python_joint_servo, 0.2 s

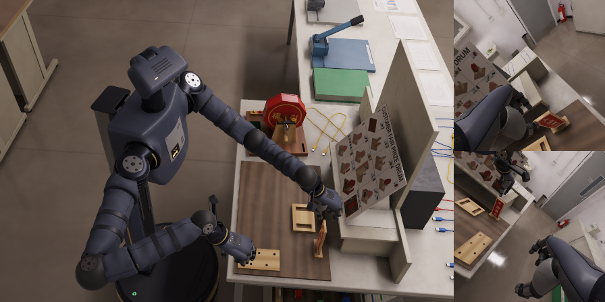R joints 73 82 -67 131 71 -66 37, 449 -294 323, 0 0 -100, 97 25 0, 46, tips 15 5 125, 15 88 125, 6 44 74, -10 40 66, -21 39 59. L joints 59 -2 -44 64 7 -88 51, 687 14 232, -1 1 -100, -97 -23 0, 15, tips 15 -26 124, 16 -68 125, 6 -43 74, -10 -40 66, -21 -39 60. Torso joints 755. Base. Camera 620 -974 1535, -21 66 -73, 95 32 2
right.servo_j([1.275, 1.436, -1.168, 2.282, 1.244, -1.149, 0.644])
right.gripper.move(0.046)
right.move_thumb(0.015, 0.005, 0.125)
right.move_index(0.015, 0.088, 0.125)
right.move_middle(0.006, 0.044, 0.074)
right.move_ring(-0.010, 0.040, 0.066)
right.move_little(-0.021, 0.039, 0.059)
left.servo_j([1.022, -0.043, -0.761, 1.124, 0.129, -1.544, 0.895])
left.gripper.move(0.015)
left.move_thumb(0.015, -0.026, 0.124)
left.move_index(0.016, -0.068, 0.125)
left.move_middle(0.006, -0.043, 0.074)
left.move_ring(-0.010, -0.040, 0.066)
left.move_little(-0.021, -0.039, 0.060)
torso.move(0.755)
base.move(0.000, 0.000, 0.000)

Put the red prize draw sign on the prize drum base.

right.servo_j([1.274, 1.436, -1.168, 2.282, 1.244, -1.148, 0.644])
left.servo_j([1.044, -0.050, -0.784, 1.086, 0.147, -1.527, 0.920])
left.move_index(0.015, -0.068, 0.125)
left.move_little(-0.021, -0.039, 0.059)
